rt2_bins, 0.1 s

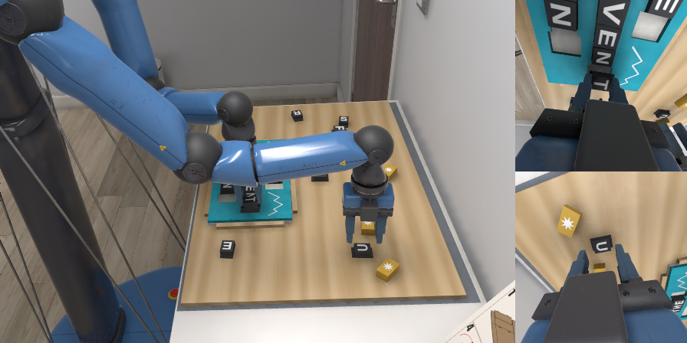R 617 -192 846, 0 0 -100, -100 9 0, 49. L 376 -53 844, 7 -12 -99, 100 -1 8, 33. Base. Camera 443 -947 1590, -4 80 -60, 100 1 -6

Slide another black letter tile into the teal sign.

0 128 128 123 128 128 130 122 128 128 124 128 128 128 192 128 128 128
